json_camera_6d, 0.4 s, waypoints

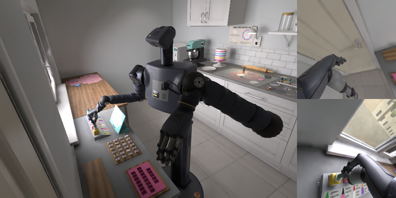R -436 186 1327, -2 90 44, -100 -5 5, 0, tips 15 42 123, 23 49 125, 6 49 123, -10 40 62, -21 40 56. L 75 159 548, 7 90 44, 67 -36 64, 96, tips 15 12 123, 21 -106 124, 4 -106 125, -13 -107 122, -28 -104 102. Base. Camera 860, -7 -90 -44
{"right": {"position": [-0.436, 0.186, 1.327], "rotation": [-0.065, 0.442, -0.895, -0.998, -0.050, 0.047], "gripper": 0.000, "thumb": [0.015, 0.042, 0.123], "index": [0.023, 0.049, 0.125], "middle": [0.006, 0.049, 0.123], "ring": [-0.010, 0.040, 0.062], "little": [-0.021, 0.040, 0.056]}, "left": {"position": [0.075, 0.159, 0.548], "rotation": [-0.738, -0.250, 0.627, 0.672, -0.365, 0.645], "gripper": 0.096, "thumb": [0.015, 0.012, 0.123], "index": [0.021, -0.106, 0.124], "middle": [0.004, -0.106, 0.125], "ring": [-0.013, -0.107, 0.122], "little": [-0.028, -0.104, 0.102]}, "base": [0.000, 0.000, 0.000]}

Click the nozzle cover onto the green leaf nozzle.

{"right": {"position": [-0.436, 0.185, 1.328], "rotation": [-0.068, 0.442, -0.894, -0.998, -0.031, 0.060], "gripper": 0.000, "thumb": [0.016, 0.048, 0.122], "index": [0.023, 0.046, 0.124], "middle": [0.006, 0.046, 0.124], "ring": [-0.010, 0.041, 0.061], "little": [-0.020, 0.040, 0.055]}, "left": {"position": [0.072, 0.158, 0.548], "rotation": [-0.737, -0.247, 0.629, 0.672, -0.366, 0.644], "gripper": 0.096, "thumb": [0.015, 0.012, 0.123], "index": [0.021, -0.106, 0.124], "middle": [0.004, -0.106, 0.125], "ring": [-0.013, -0.107, 0.122], "little": [-0.028, -0.104, 0.102]}, "base": [0.000, 0.000, 0.000]}
